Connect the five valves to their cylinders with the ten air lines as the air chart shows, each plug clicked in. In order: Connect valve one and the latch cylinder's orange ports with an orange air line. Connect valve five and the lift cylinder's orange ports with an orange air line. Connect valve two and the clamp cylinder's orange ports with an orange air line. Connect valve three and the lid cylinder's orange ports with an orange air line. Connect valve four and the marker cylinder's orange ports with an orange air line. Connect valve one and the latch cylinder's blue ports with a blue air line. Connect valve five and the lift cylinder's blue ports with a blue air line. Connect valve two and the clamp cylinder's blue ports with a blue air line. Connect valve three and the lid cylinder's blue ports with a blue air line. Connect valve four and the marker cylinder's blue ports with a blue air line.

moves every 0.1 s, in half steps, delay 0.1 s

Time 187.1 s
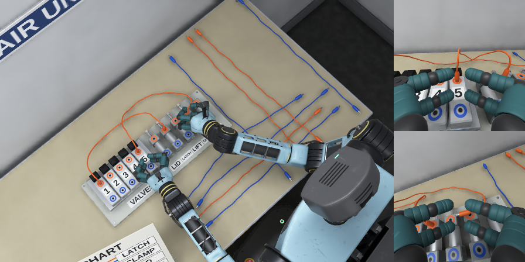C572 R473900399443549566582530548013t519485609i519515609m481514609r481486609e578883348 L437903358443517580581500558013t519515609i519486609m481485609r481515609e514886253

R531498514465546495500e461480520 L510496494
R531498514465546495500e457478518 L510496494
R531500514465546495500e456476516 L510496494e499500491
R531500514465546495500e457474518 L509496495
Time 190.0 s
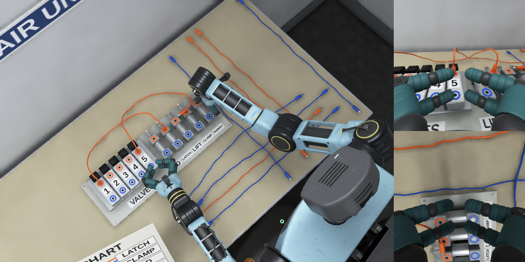C572 R495908411514598510560500420013t519485609i519515609m481514609r481486609e551860363 L444901352443517580581500558013t519515609i519486609m481485609r481515609e520887246

hold
B504499506
B513498521
B522496536
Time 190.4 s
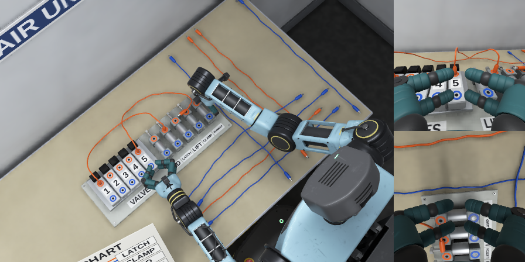C572 R493908410514598511561500421013t519485609i519515609m481514609r481486609e551860364 L443901351442517580581500559013t519515609i519486609m481485609r481515609e520887246

B526495542
B522496536
B512498520
hold
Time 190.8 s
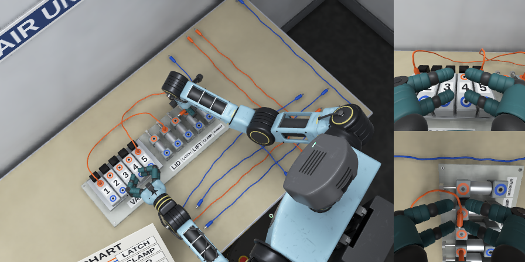C572 R472909409513598512569499428013t519485609i519515609m481514609r481486609e536860368 L428902345434518573574500567013t519515609i519486609m481485609r481515609e518887248

hold
hold
hold
hold
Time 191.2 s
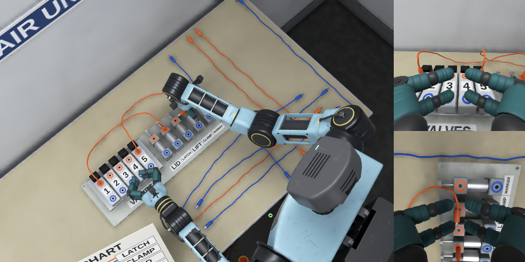C572 R473907407512598512569500428013t519485609i519515609m481514609r481486609e535861367 L430900343433517573574500568013t519515609i519486609m481485609r481515609e519887247

hold
hold
hold
R504510500496498505500
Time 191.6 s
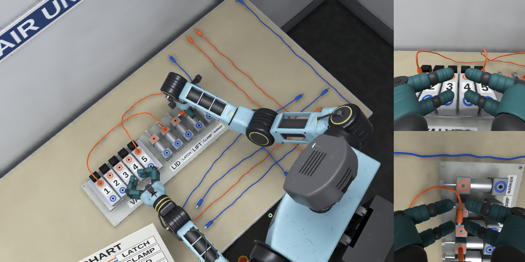C572 R472908408513598512569500428013t519485609i519515609m481514609r481486609e535860368 L429901344433517573574500568013t519515609i519486609m481485609r481515609e518887247

R503524501493498508500e502506492
R501534502490498510500e506508490
R502536499490498510500
R503532498493500508500
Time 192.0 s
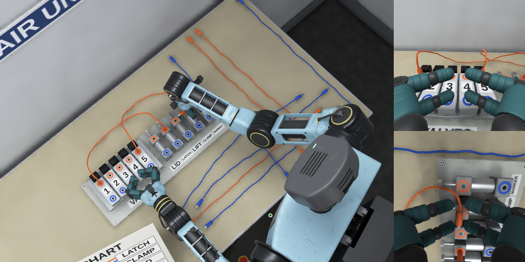C572 R472912408509599508570500429013t519485609i519515609m481514609r481486609e535861367 L429901344433517573574500568013t519515609i519486609m481485609r481515609e518887247

R504528500495500507500
R504524500e499502494
R503518498e496498493
R502512496e496498493
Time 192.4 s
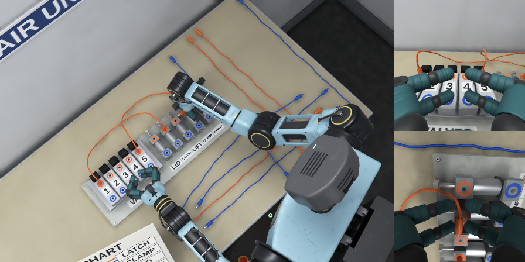C572 R473917408505600505570500429013t519485609i519515609m481514609r481486609e536863366 L430901343433517573574500568013t519515609i519486609m481485609r481515609e518887247

R504508495
hold
hold
hold
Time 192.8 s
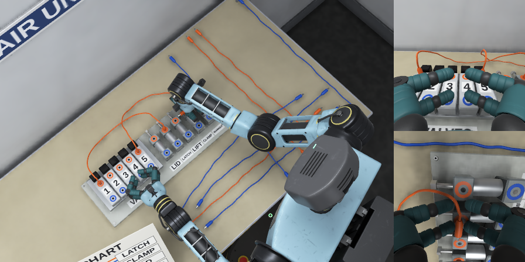C572 R473918407505600505570500429013t519485609i519515609m481514609r481486609e536863365 L429901343433517573574500568013t519515609i519486609m481485609r481515609e518887247

R503500498
Rr500500501
R503502498m500502501
hold
R503504498
hold
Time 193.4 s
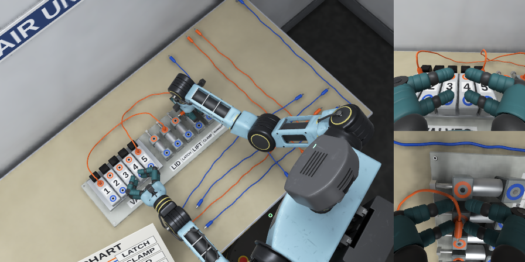C572 R473918407505600505570500429013t519485609i519515609m481513608r481485610e536863365 L429901344433517573574500568013t519515609i519486609m481485609r481515609e518887247

Rm500503502
Rm500503503
Rr500500499
Rm500504503
hold
Rt500505500i500495500m500498503r500505500
Rm500497502r500501500
Rt500505500i500495500m500497502r500500499
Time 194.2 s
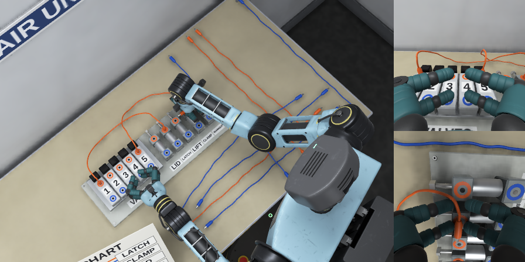C572 R473919407505600505570500429012t519486609i519514609m481513608r481485609e536863365 L429901343433517573574500568013t519515609i519486609m481485609r481515609e518887247

Rt500505500i500495500m500496501r500500499
Rt500505500i500495500m500502501
Rt500505500i500495500
Ri500495500
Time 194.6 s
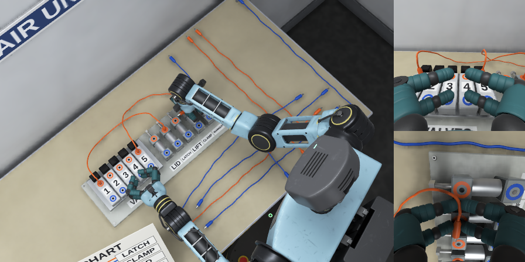C572 R473919407505600505570500429000t519492610i519508609m481510608r481484609e536863364 L430901343433517573574500568013t519515609i519486609m481485609r481515609e518887247

Rt500502497i500497497m500498500r500503498
Rt500504496i500494495m500494498r500506497
Rt500506495i500491493m500492496r500508495
R503502501
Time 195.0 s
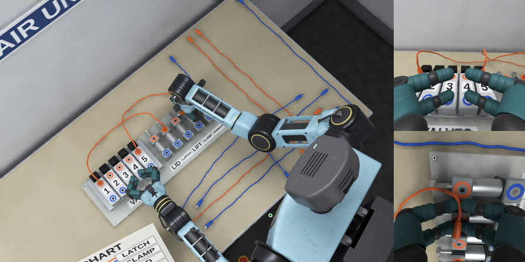C572 R473919407505600505570500429000t519492610i519508610m481510608r481484609e536863364 L429901343433517573574500568013t519515609i519486609m481485609r481515609e518887247

hold
R504498500
R504496500
R502492499
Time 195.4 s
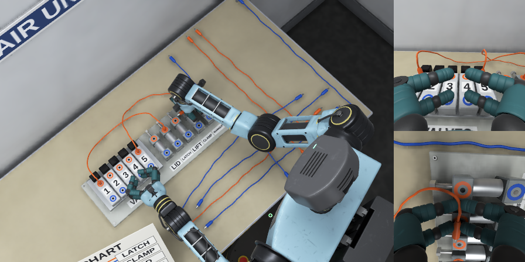C572 R473919407505600505570500429000t519493610i519508609m481508607r481485609e536863365 L429901343433517573574500568013t519515609i519486609m481485609r481515609e518887247

R502486499
R502480499
R503474498m500495497 L502498499
R503472498
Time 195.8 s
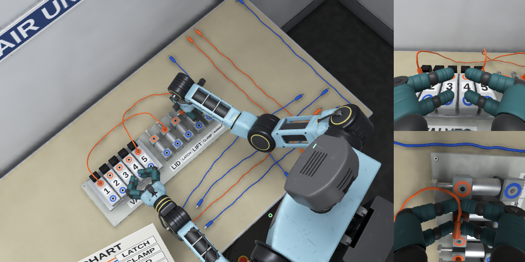C572 R473917407505600505570500429000t519493610i519508609m481508607r481486608e536863364 L429901343433517573574500568013t519515609i519486609m481485609r481515609e518887247

R503472501
R503474501
R503480501
hold
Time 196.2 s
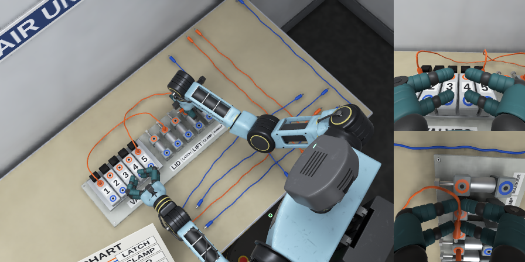C572 R473912407505600505570500429000t519493610i519508609m481508608r481486608e535863364 L429901344433517573574500568013t519515609i519486609m481485609r481515609e518887247

hold
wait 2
R503494498503498501500
R503492498507494500500e506508503
R502488499514486501500e514516501
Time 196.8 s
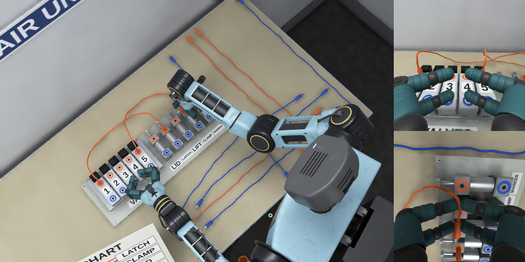C572 R473911407505600505570500429000t519493610i519508609m481508608r481486608e535862363 L429901344433517573574500568013t519515609i519486609m481485609r481515609e518887247

R502486499522480501500e521524497
R499484498530474504500e527530494
R498482497534470503500e531532489
R495482496537466504500
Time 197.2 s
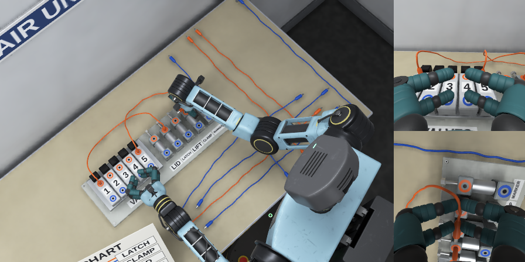C572 R473909407503599516577508436000t519493609i519508609m481508608r481486608e538866363 L429901344433517573574500568013t519515609i519486609m481485609r481515609e518887247

R495484496537466504500e534530494
R494484497537466504500e536530498
R494486497537466504500e535530496
R495486496539466503500e535528489
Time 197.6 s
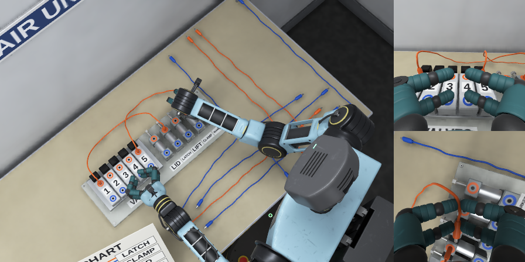C572 R471907407496593537587522455000t519493610i519508609m481508608r481486608e544872361 L429901343433517573574500568013t519515609i519486609m481485609r481515609e518887247

R494486494537466504500e535528489
R494486494539466503500
R493486495539466503500
R492486493539466503500
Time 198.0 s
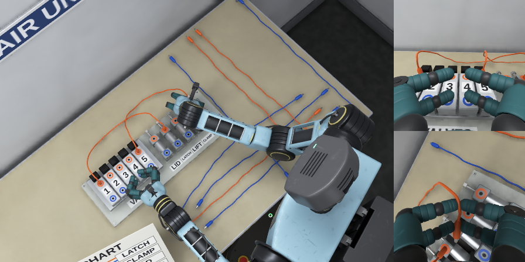C572 R470904407485583554593530478000t519493610i519508609m481508608r481486608e550876360 L429901344433517573574500568013t519515609i519486609m481485609r481515609e518887247

R492486493537466504500
R493488492537466504500i500492495
R493490492537466504500
R492490491537466504500
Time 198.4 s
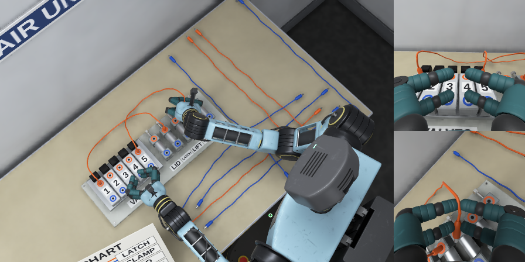C572 R468902407473570566594534503000t519493610i519508609m481508608r481486608e557880360 L429901344433517573574500568013t519515609i519486609m481485609r481515609e518887247

R492488491537466504500
R491490489537466504500
R491490489537466504500
R491492489539466503500e543506535
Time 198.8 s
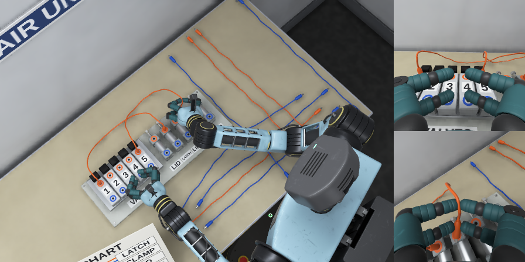C572 R466900405458554573590532528000t519493610i519508609m481509608r481486608e565883363 L429901344433517573574500568013t519515609i519486609m481485609r481515609e518887247

R491492489539466503500
R494494490537466504500
R493494488537466504500
R493494488537466504500
